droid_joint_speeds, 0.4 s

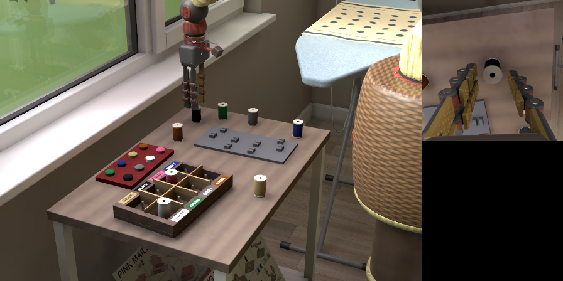R joints 9 49 26 67 0 39 -3, 713 -104 814, -1 0 -100, -10 -99 0, 44. Torso joints 291. Camera -85 1468 1541, 39 -81 -44, -90 -43 -1

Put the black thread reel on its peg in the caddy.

[0.00, 0.06, 0.00, -0.04, 0.00, -0.01, 0.00, 0.84, 0.000]
